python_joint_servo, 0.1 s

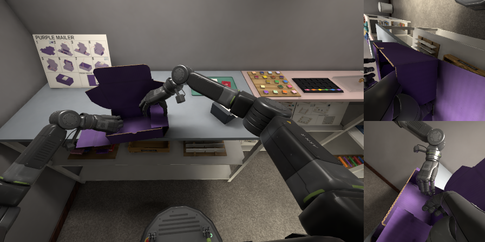R joints 77 11 -73 64 101 -62 -49, 534 78 879, 0 14 -99, -3 99 14, 74, tips 15 2 125, 21 89 127, 4 93 125, -13 93 122, -28 95 107. L joints 31 46 -25 93 75 -63 -106, 544 284 799, 70 5 -71, 20 94 27, 0, tips 17 -43 123, 16 -56 126, 4 -50 123, -12 -51 120, -27 -50 109. Torso joints 257. Base. Head -5 47. Camera 104 -7 1341, 63 -6 -77, -8 -100 1
right.servo_j([1.340, 0.199, -1.278, 1.120, 1.769, -1.079, -0.863])
right.gripper.move(0.074)
right.move_thumb(0.015, 0.002, 0.125)
right.move_index(0.021, 0.089, 0.127)
right.move_middle(0.004, 0.093, 0.125)
right.move_ring(-0.013, 0.093, 0.122)
right.move_little(-0.028, 0.095, 0.107)
left.servo_j([0.543, 0.811, -0.440, 1.628, 1.309, -1.095, -1.847])
left.gripper.move(0.000)
left.move_thumb(0.017, -0.043, 0.123)
left.move_index(0.016, -0.056, 0.126)
left.move_middle(0.004, -0.050, 0.123)
left.move_ring(-0.012, -0.051, 0.120)
left.move_little(-0.027, -0.050, 0.109)
torso.move(0.257)
base.move(0.000, 0.000, 0.000)
head.move(-0.082, 0.813)

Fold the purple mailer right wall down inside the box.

right.servo_j([1.326, 0.196, -1.272, 1.112, 1.776, -1.068, -0.881])
right.gripper.move(0.051)
right.move_thumb(0.016, 0.022, 0.125)
right.move_index(0.021, 0.083, 0.127)
right.move_middle(0.004, 0.089, 0.125)
right.move_ring(-0.013, 0.091, 0.122)
right.move_little(-0.028, 0.092, 0.108)
left.servo_j([0.526, 0.806, -0.443, 1.615, 1.311, -1.079, -1.875])
left.move_thumb(0.019, -0.068, 0.110)
left.move_index(0.020, -0.038, 0.119)
left.move_middle(0.004, -0.046, 0.121)
left.move_ring(-0.012, -0.052, 0.120)
left.move_little(-0.027, -0.051, 0.109)
torso.move(0.256)
